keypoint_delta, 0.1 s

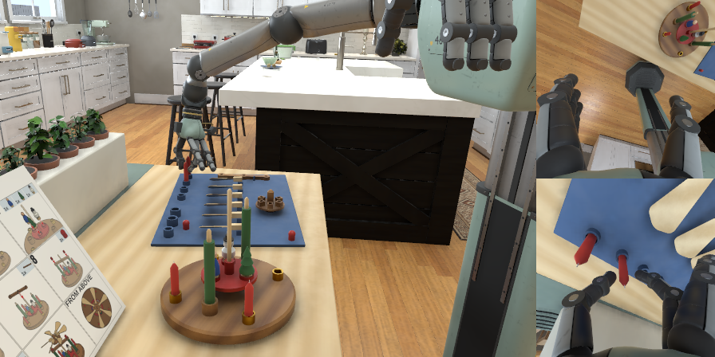R -240 421 1271, -11 97 -20, 74 -6 -67, 26, tips 0 -23 145, 23 100 132, 0 21 147, -23 103 129. L 153 14 438, 0 100 0, -27 0 96, 126, tips 0 76 145, 23 -74 147, 0 -74 147, -23 -74 147. Base. Camera 493, 1 34 94, 100 -3 0

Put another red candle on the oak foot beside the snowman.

R500500501503500497497501503t500501500i500504496m500500500r500500499 L500500500500500500500500500 B500500500
